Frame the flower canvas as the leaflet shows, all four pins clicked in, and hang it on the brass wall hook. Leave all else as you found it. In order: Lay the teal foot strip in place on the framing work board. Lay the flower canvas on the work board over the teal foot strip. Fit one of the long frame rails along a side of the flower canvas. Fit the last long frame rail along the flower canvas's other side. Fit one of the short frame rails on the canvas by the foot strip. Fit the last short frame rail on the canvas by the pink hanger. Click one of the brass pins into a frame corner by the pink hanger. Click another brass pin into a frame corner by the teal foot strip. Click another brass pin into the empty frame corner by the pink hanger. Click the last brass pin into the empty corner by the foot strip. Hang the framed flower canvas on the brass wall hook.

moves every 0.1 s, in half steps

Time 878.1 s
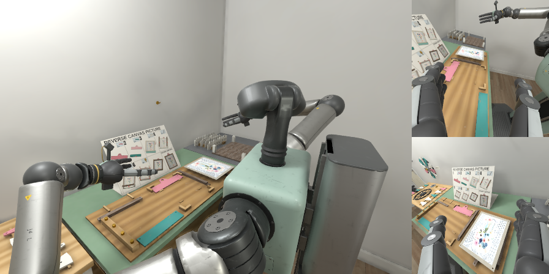C518 R532572538408538504510514599126t500425645i523574647m500574647r477574647e637533463 L440584414558528577581486444126t500576645i523426647m500426647r477426647e433600300

R501498498 L501498498
R501496496 L501496498
R501490496e499492502 L501492496e500492500
R501482496e499484502 L501484496e500484500
R501476498e499476504 L501476496e500476500
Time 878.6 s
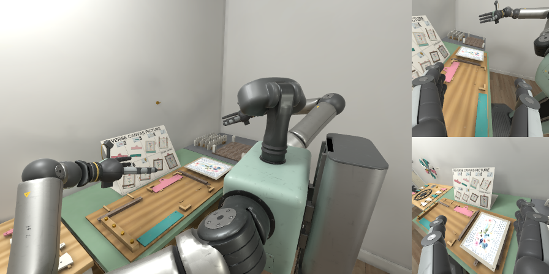C518 R532570538408538504510514599126t500425645i523574647m500574647r477574647e637531463 L440582413558528577581486444126t500576645i523426647m500426647r477426647e433598300

R501470498e499472504 L501470498e500472500
R501462498e499464502 L501462498e499464502
R501456496e499458502 L501456496e499460502
R501450496e498456499 L501452496e499456502
R501448496e498458499 L503450497e497456503
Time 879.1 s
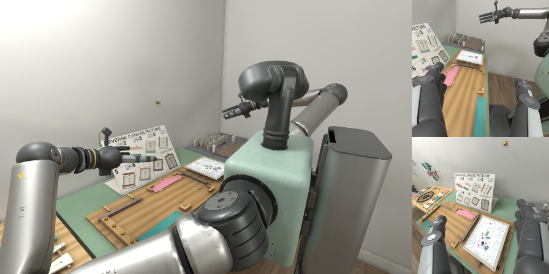C518 R532559538408538504510514599126t500425645i523574647m500574647r477574647e637521463 L440571413558528577581486444126t500576645i523426647m500426647r477426647e433588300

R501454498e499462502 L501454498e499458502
R501456498e499460502 L501456498e499458502
R501456498e499458502 L501458498e499458502
R501458496e499458502 L501458496e500460500
R501458496e499460502 L501458496e500460500
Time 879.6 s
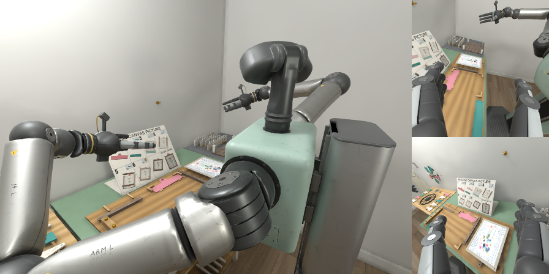C518 R532547538408538504510514599126t500425645i523574647m500574647r477574647e637510463 L440559413558528577581486444126t500576645i523426647m500426647r477426647e433576301

R501458498e499460502 L501460496e500460500
R501460498e499460504 L501464498e500462500
R501458498e499458502 L501458498e499460502
R501458496e499458502 L501458496e499460502
R501456496e499458502 L501456496e500458500
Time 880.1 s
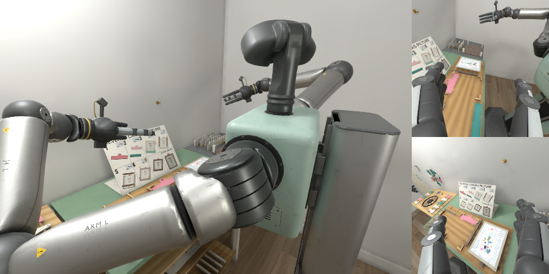C518 R532536538408538504510514599126t500425645i523574647m500574647r477574647e637499463 L440548413558528577581486444126t500576645i523426647m500426647r477426647e433565301

R501456496e499458502 L503458497e500458500
R501454496e499458502 L503456499e499458502
R501456496e499458502 L501458498e499458502
R503454499e499456502 L501454498e499456502
R501458498e499458504 L501458496e500458500
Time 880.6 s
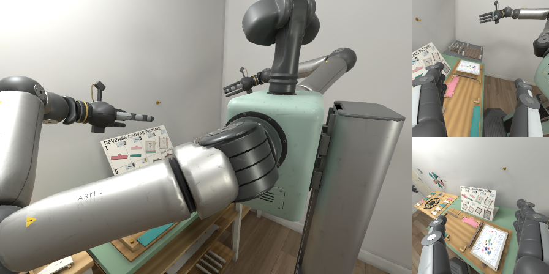C518 R532524538408538504510514599126t500425645i523574647m500574647r477574647e637487463 L440536414558528577581486444126t500576645i523426647m500426647r477426647e433553301

R501456496e499458502 L501456496e500458500
R501454496e499458502 L501456496e499458502
R501452496e499456502 L501454496e499456502
R501454496e499456502 L501456496e500456500
R501456496e497458503 L501458496e500458500
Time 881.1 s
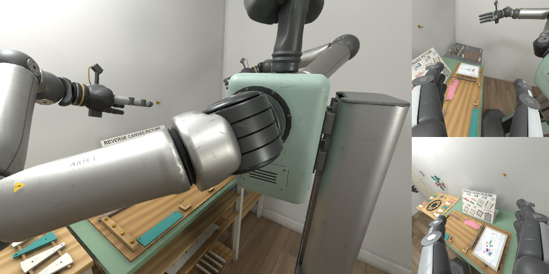C518 R532512538408538504510514599126t500425645i523574647m500574647r477574647e637475463 L440524413558528577581486444126t500576645i523426647m500426647r477426647e433542300

R501458498e497458503 L501458498e499458502
R501462498e499462504 L501460498e499460502
R501460496e499460502 L501460496e500460500
R501458496e499460502 L501460496e500460500
R501456496e499460502 L501458496e499460502
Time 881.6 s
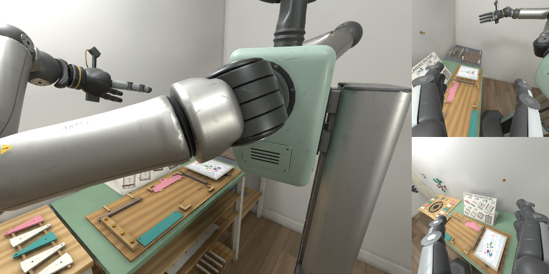C518 R532501538408538504510514599126t500425645i523574647m500574647r477574647e637464463 L440513414558528577581486444126t500576645i523426647m500426647r477426647e433531300

R501458496e499460502 L501458496e499460502
R501460496e499460502 L501460496e499462502
R501458496e499458502 L501458496e499458502
R501458496e499458504 L503460499e500458500
R501460496e499458504 L503462497e501460498
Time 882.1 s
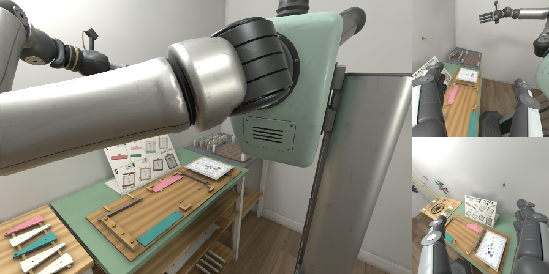C518 R532490538408538504510514599126t500425645i523574647m500574647r477574647e637453463 L440503414558528577581486444126t500576645i523426647m500426647r477426647e433519300

R501470496e498462506 L501470496e501464498
R501476496e499472504 L500476496e500474500
R501484496e499484504 L501484496e499484502
L501490498
hold
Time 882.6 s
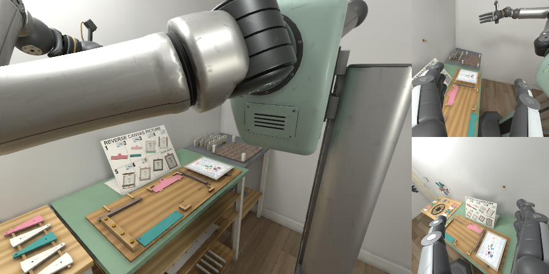C518 R532487538408538504510514599126t500425645i523574647m500574647r477574647e637446463 L440498414558528577581486444126t500576645i523426647m500426647r477426647e433513300

L501498496
hold
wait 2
B499500495
R501496498 B498501483
B497503468
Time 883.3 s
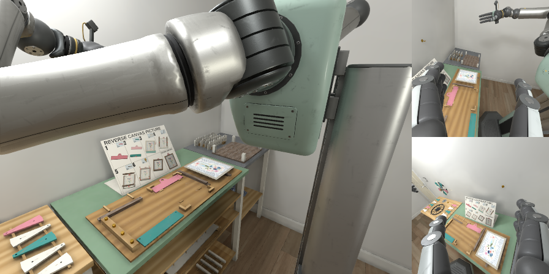C518 R535486538408538506512514598126t500425645i523574647m500574647r477574647e639447461 L441498416559528575580486442126t500576645i523426647m500426647r477426647e432514302

B495504455
B494505443
B493506436
B493507429
B492506428
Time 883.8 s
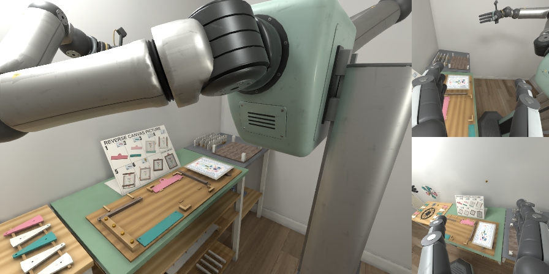C518 R574486535411538526533514593126t500425645i523574647m500574647r477574647e658447437 L456498436574528561566486426126t500576645i523426647m500426647r477426647e422514327

B493506430
B493505437
B494505444
B495504457
B497503470
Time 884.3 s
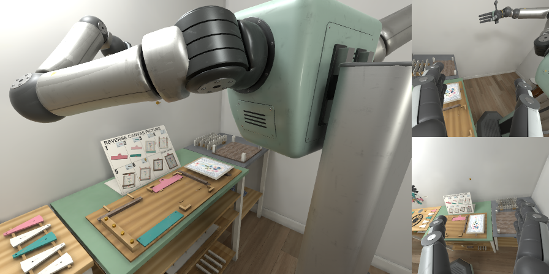C518 R613486523419538545553514583126t500425645i523574647m500574647r477574647e673447409 L476498453586528542547486413126t500576645i523426647m500426647r477426647e418513354

B499501486
hold
hold
hold
hold
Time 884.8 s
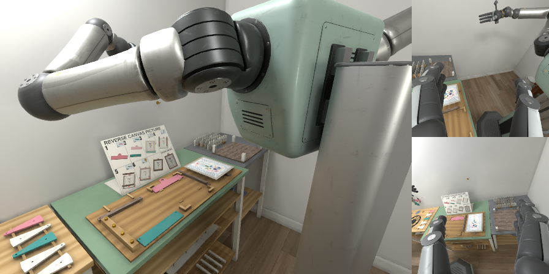C518 R616486521420538547555514582126t500425645i523574647m500574647r477574647e674447406 L477498455587528540545486412126t500576645i523426647m500426647r477426647e418513358

hold
hold
hold
R499498497
hold
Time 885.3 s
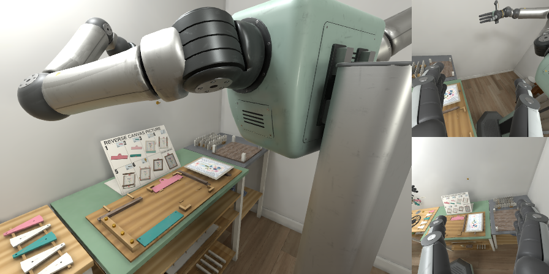C518 R617486521420538547555514582126t500425645i523574647m500574647r477574647e674447406 L477498454587528540545486412126t500576645i523426647m500426647r477426647e418513357

hold
Li500497499r500497499
Li500489495r500489495
Li500480489r500480489
Li500481489r500481489
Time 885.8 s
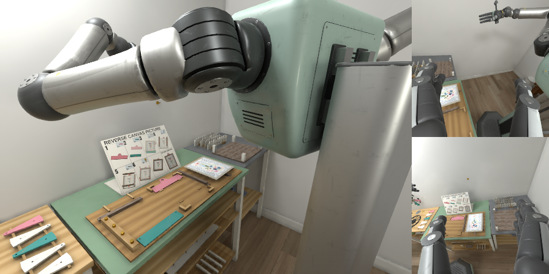C518 R617486521420538547555514582126t500425645i523574647m500574647r477574647e674447405 L478498454587528540545486412126t500576645i523412640m500426647r477412640e418513357

Li500484489r500484489
Li500488491r500488491
hold
hold
L498508493504502506500t500499500m500501500
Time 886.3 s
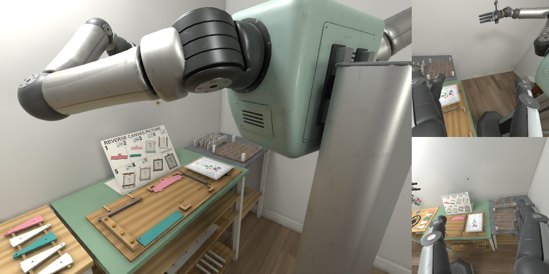C518 R617486521420538547555514582126t500425645i523574647m500574647r477574647e674447405 L477498454587528540545486412126t500576645i523397629m500426647r477397629e418513357

L496520488509504510500t500496500m500504500
L493534484515506517500t500492500m500508500
L492546482519510523500t500490500m500510500
L493552480520512525500t500489500m500510500
L494552478520512525500t500491500m500510500
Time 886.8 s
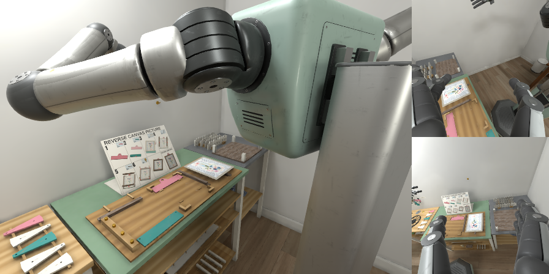C518 R617486521420538547555514582126t500425645i523574647m500574647r477574647e674447405 L476510451584538539538509408107t500564645i523397629m500439647r477397629e417512353

L494554478521514528500t500492500m500511500
L491556479521514528500t500494500m500511500
L491556479521516528500t500494500m500511500
L492556477521516528500t500494499m500511497
L492554477520516527500t500493499m500511493
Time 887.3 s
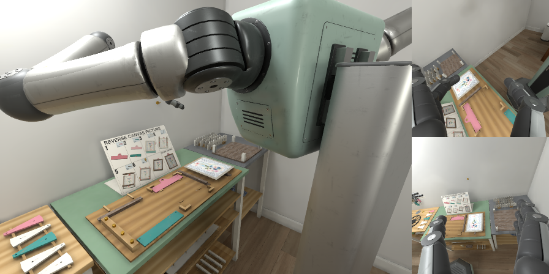C518 R617486521420538547555514582126t500425645i523574647m500574647r477574647e674447405 L473526446578551536520535408081t500555645i523397629m500456645r477397629e416512348

L492556477520518527500t500492499m500511488e495486485
L493556480518520526500t500491499m500505494e495478485
L493554480518520526500t500491496m500503495e496482488
L493554480518520526500t500491493m500501498
L492556477518522526500t500491490
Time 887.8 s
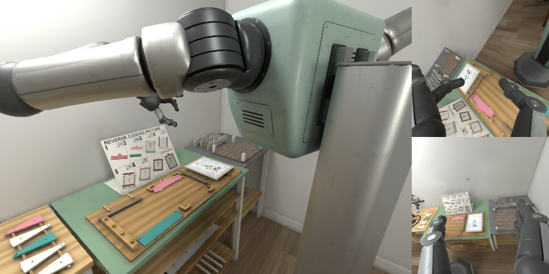C518 R617486521420538547555514582126t500425645i523574647m500574647r477574647e674447406 L471542441570564532491552415059t500542641i523397629m500465636r477397629e415508344

L492556477516522526500t500495493
L493554480517522524500t500496494m500500499
L494556478516524526500t500498501m500504499
L493556480514524525500t500493502i500503503m500514496r500503503
L491556479514526525500t500501500i500501500m500499500r500501500
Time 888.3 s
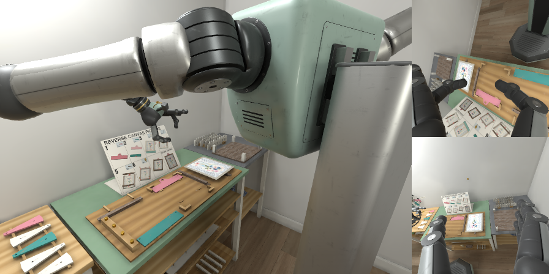C518 R617486521420538547555514582126t500425645i523574647m500574647r477574647e674447406 L469558436560575528461558429044t500534636i523398630m500472633r477398630e415509342

L493554480515526523500t500501498m500496501
L494556478515526523500t500503497i500498498r500498498
L494556478512526524500
L491554479510528523500
L493556480510528523500
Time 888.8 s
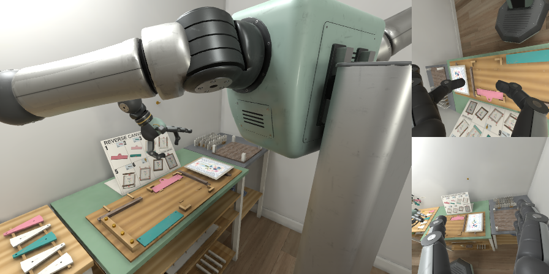C518 R617486521420538547555514582126t500425645i523574647m500574647r477574647e674447406 L466574430550584523433554449053t500536633i523397629m500466635r477397629e416512342

L493556480511528521500
L493556480509530521500
L493554480506530522500
L493554480506530522500
L493556480507530520500
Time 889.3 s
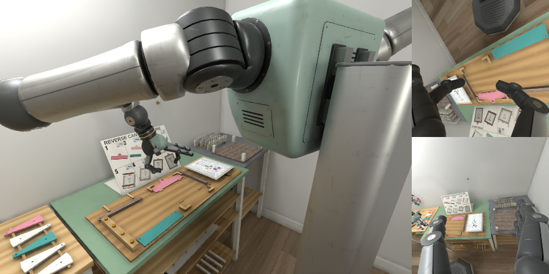C518 R617486521420538547555514582126t500425645i523574647m500574647r477574647e674447406 L464590426538591517412541476053t500537633i523397629m500466635r477397629e417515344

L493556480507530520500e502506507
L494556478505530519500e503508510
L493554480505532519500
L494556478503532519500
L493556480503532520500
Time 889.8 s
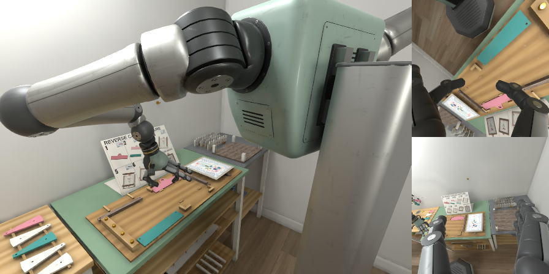C518 R617486521420538547555514582126t500425645i523574647m500574647r477574647e674447406 L462606420525596512403525505053t500537633i523397629m500466635r477397629e418519346

L493556480501532520500
L493556480500532517500
L493556480500532517500
L493556480500532517500
L493558480498534516500
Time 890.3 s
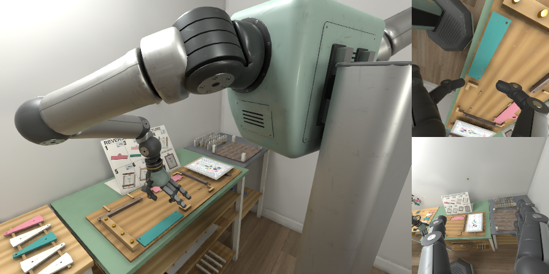C518 R617486521420538547555514582126t500425645i523574647m500574647r477574647e674447406 L459622416512599505407509535053t500537633i523397629m500466635r477397629e420524350

L493556480498534516500
L493554480496532516500
L495548481497528514500
L495538485498522510500
L495526490497516507500
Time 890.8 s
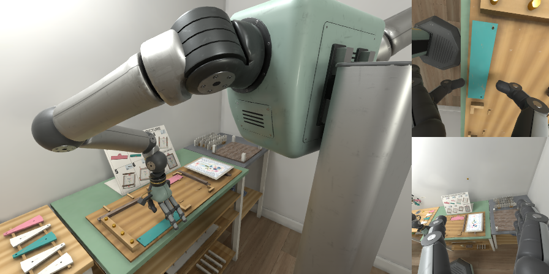C518 R617486521420538547555514582126t500425645i523574647m500574647r477574647e674447406 L457635412500600501419500558053t500537633i523397629m500466635r477397629e423530354

L498514493499510504500
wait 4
L499498497
hold
hold
hold
L501516496
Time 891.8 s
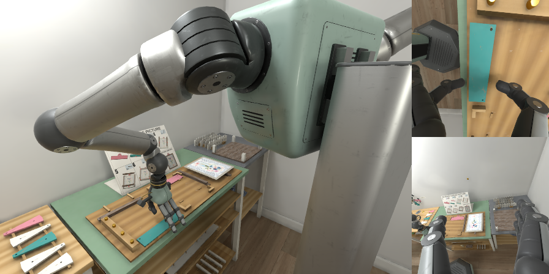C518 R617486521420538547555514582126t500425645i523574647m500574647r477574647e674447406 L457636411499600500420499561053t500537633i523397629m500466635r477397629e423531355

L503532497
L503542497501500498500
L501540498e508512507
L501532496
L500518500
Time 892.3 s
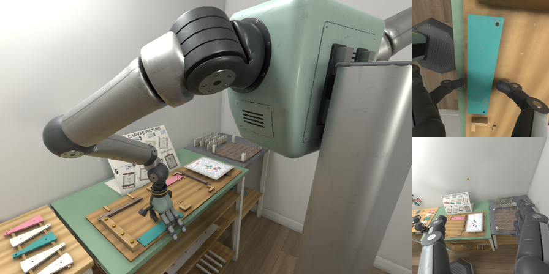C518 R617486521420538547555514582126t500425645i523574647m500574647r477574647e674447406 L458646411500600500420500561053t500537633i523397629m500466635r477397629e426534356

L501512496
L501510498t500498498m500501498
L499508497t500494496m500505496
L499506497t500491496m500508496
L501504498t500490498m500510498
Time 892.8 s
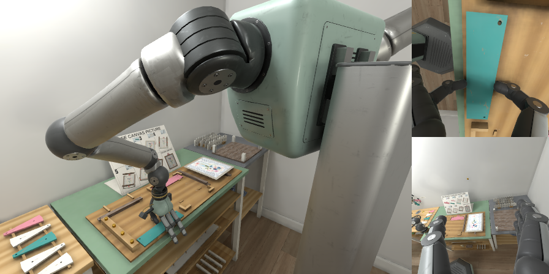C518 R617486521420538547555514582126t500425645i523574647m500574647r477574647e674447406 L458648411500600500420500560044t500531630i523397629m500470631r477397629e427536356

L501504498t500501501i500501501m500502500r500501501
Lt500501501i500504504m500503499r500504504
Li500506505m500503499r500506505
Lt500497498m500505497
hold
Li500504503m500504498r500504503
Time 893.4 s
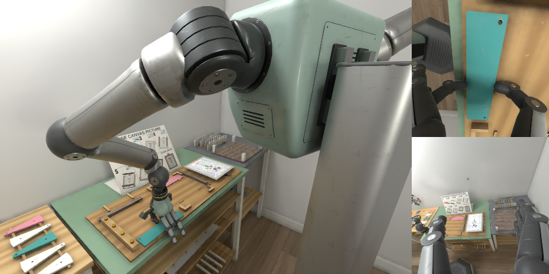C518 R617486521420538547555514582126t500425645i523574647m500574647r477574647e674447406 L458649411500600501420500561044t500532629i523403634m500471630r477403634e427536356

hold
L499498497
L499490497
L499478497t500496499m500506499
L501466498i500501501r500501501
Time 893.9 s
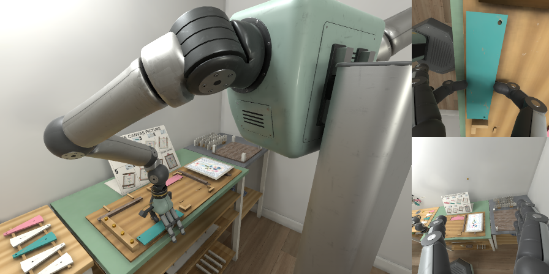C518 R617486521420538547555514582126t500425645i523574647m500574647r477574647e674447406 L458646411500600501420500561043t500532629i523406636m500471630r477406636e426535356

L501458498t500495499i500502502m500507499r500503502
L500446500500504500500t500494499i500503502m500508498
L501438503500510500500t500494498i500501501m500509497
L505458510500522500500t500493498m500511497r500503502
L509486514500532500500i500501500m500512496r500504502
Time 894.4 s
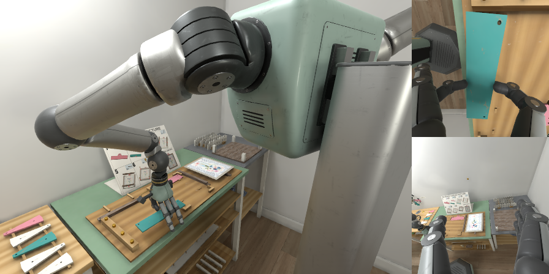C518 R617486521420538547555514582126t500425645i523574647m500574647r477574647e674447406 L459634413500600501428499570042t500531629i523407637m500471631r477410639e423530356

L512498518500536500500t500492497i500500499r500505503
L512500518500536500500t500491497i500501500m500514495r500505503
L512498518500538500500i500505503r500505503
L509498516500536500500t500490496i500507504m500515494r500505502
L511500517500536500500
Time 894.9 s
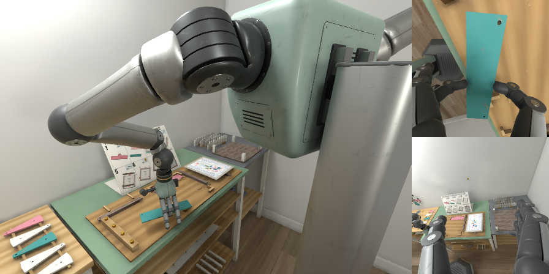C518 R617486521420538547555514582126t500425645i523574647m500574647r477574647e674447406 L462634418500600500456500590042t500531629i523414641m500471631r477418643e425529362

L511500517500536500500t500489496i500507504m500517493r500504502
L512498518500536500500i500507503r500503502
L511498517500538500500
L511500517502538501500
L511498517503536499500e505490526
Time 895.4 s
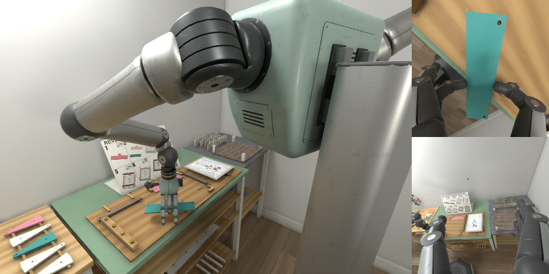C518 R617486521420538547555514582126t500425645i523574647m500574647r477574647e674447406 L465634424500600501490499600042t500531629i523421644m500471631r477421645e427529369

L511498517501536498500i500501501r500501500
L511498517500536500500
L511498517500536500500
L512498518500536500500
L511500517502536501500
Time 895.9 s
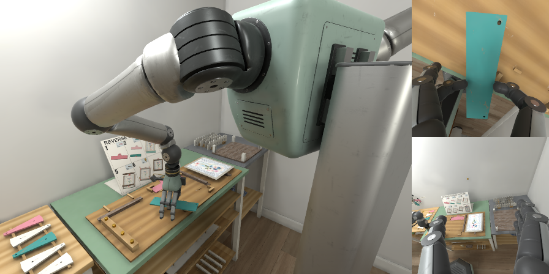C518 R617486521420538547555514582126t500425645i523574647m500574647r477574647e674447405 L469634429501600500525499597042t500531629i523422645m500471631r477422645e429527376

L512498518502538501500
L511498515500536500500
L511498515500536500500
L511498517500536500500
L511498517500536500500
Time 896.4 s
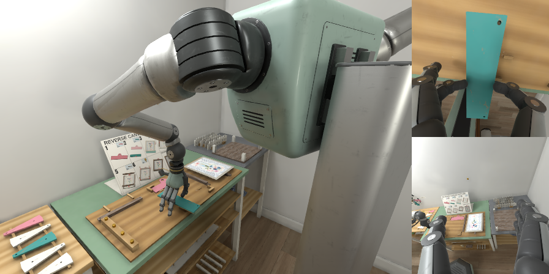C518 R617486521420538547555514582126t500425645i523574647m500574647r477574647e674447405 L472633435500600500557500582042t500531630i523422645m500471631r477422645e432526383

L509500516500536500500
L511500517502536501500
L511498517502536501500
L511498517500536500500
L511498517500536500500
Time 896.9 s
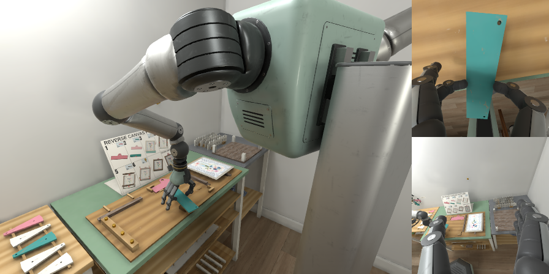C518 R617486521420538547555514582126t500425645i523574647m500574647r477574647e674447405 L475634440500600500582500558042t500531630i523422645m500471631r477422645e435524389

L513498516500536500500
L511498517501536498500
L511498517501536498500
L511498517500536500500
L512498518502538501500
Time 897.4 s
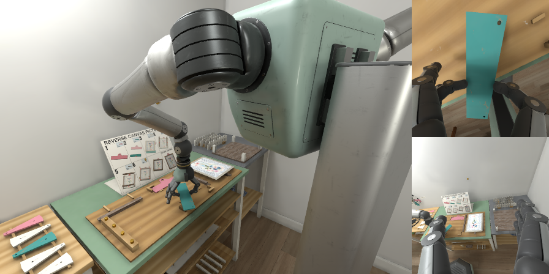C518 R617486521420538547555514582126t500425645i523574647m500574647r477574647e674447405 L478633445501600500596499526042t500531630i523422645m500471631r477422645e439522395

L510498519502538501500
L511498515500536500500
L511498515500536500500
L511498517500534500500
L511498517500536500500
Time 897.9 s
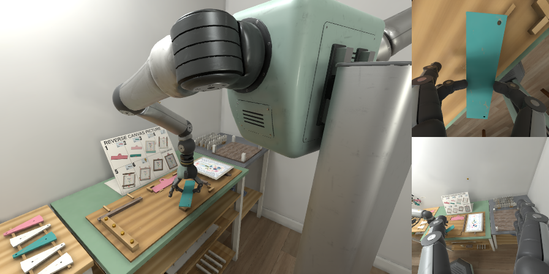C518 R617486521420538547555514582126t500425645i523574647m500574647r477574647e674446405 L481633451501600500600499492042t500531630i523422645m500471631r477422645e444520401

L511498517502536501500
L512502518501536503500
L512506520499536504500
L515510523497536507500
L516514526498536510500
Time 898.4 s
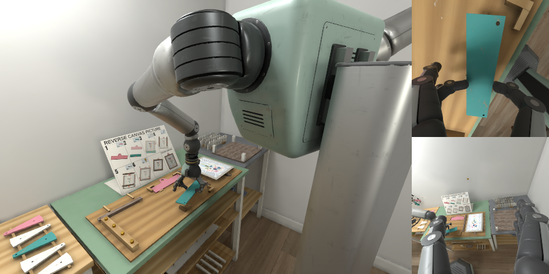C518 R617486521420538547555514582126t500425645i523574647m500574647r477574647e674446405 L485635457496600499591503458029t500526628i523422645m500480628r477422645e452518409

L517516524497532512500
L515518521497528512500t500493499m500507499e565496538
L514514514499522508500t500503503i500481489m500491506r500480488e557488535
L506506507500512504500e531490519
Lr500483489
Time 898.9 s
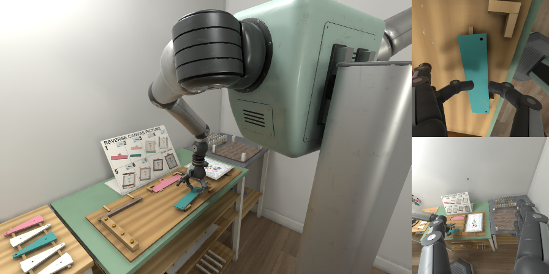C518 R617486521420538547555514582126t500425645i523574647m500574647r477574647e674446405 L488639461489599499580509441025t500523629i523407637m500480630r477406636e465517417

L497498497i500488491r500490492
Lt500499500m500500501r500493495
L496494494499496497500t500502500m500498500
L491488490499492497500t500505500m500494500
L484480487498488495500t500509500m500491500
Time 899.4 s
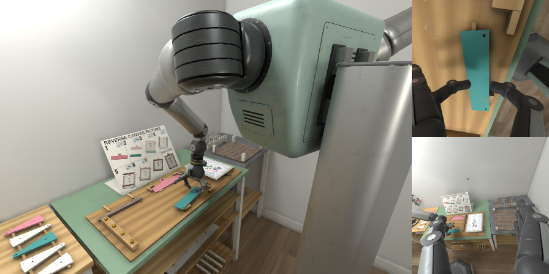C518 R617486521420538547555514582126t500425645i523574647m500574647r477574647e674446405 L487638460490599498583507445034t500526629i523398630m500475631r477397629e463516416

L481476484497484492500t500511504m500489504
L481478484497484490500
L484482485497486492500m500495503
L488488491497490497500
hold
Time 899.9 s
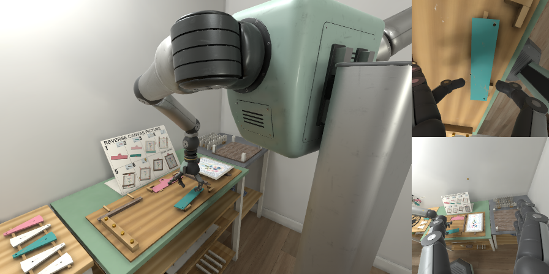C518 R616486521420538547555514582126t500425645i523574647m500574647r477574647e674446405 L483633457497600494589501455053t500536633i523398630m500466635r477397629e456513413

hold
hold
hold
hold
L498498495
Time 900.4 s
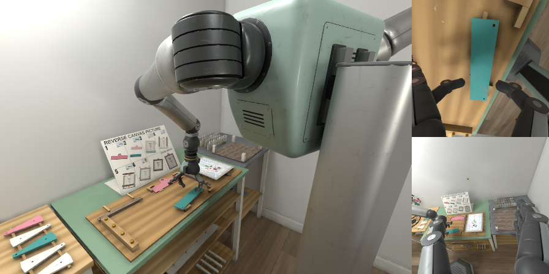C518 R617486521420538547555514582126t500425645i523574647m500574647r477574647e674446405 L483633457496600494589501455053t500536633i523398630m500465635r477397629e456513413

L498498495
hold
hold
L501516498501500498500
L501532498
L501540498
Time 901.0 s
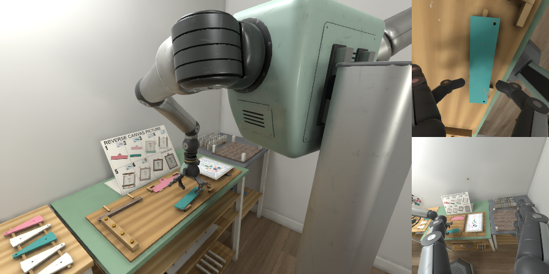C518 R617486521420538547555514582126t500425645i523574647m500574647r477574647e674447405 L483637457497600494589500455053t500536633i523398629m500465635r477397629e457516413

L501538498
L499528497
R500498496 L501518498
L500512500
L499510497t500498498m500501498
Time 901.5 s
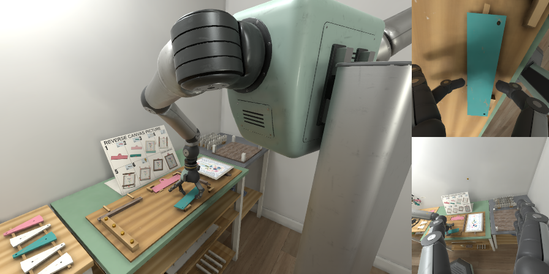C518 R617486521420538547555514582126t500425645i523574647m500574647r477574647e674446405 L483644458497600494589500455053t500536633i523398629m500465635r477397629e461521413

L500508496t500494496m500505496
L500504496t500491496m500508496
L499504497t500490498m500510498
Lt500501501m500502500r500501501
L499502497t500501501i500502502m500503500r500503502
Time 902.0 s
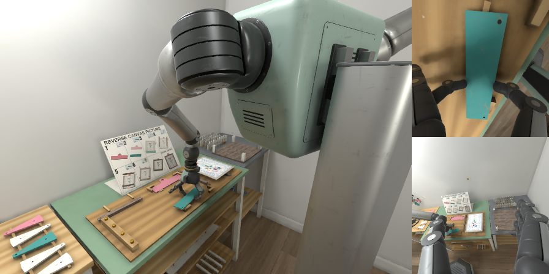C518 R617486521420538547555514582126t500425645i523574647m500574647r477574647e674446405 L483646458497600494589500455044t500531630i523398629m500470631r477397629e461522413

Li500503503r500504503
Lt500497498i500504503m500505498r500504503
Li500503503r500505504
Li500502502
Li500504503r500504503
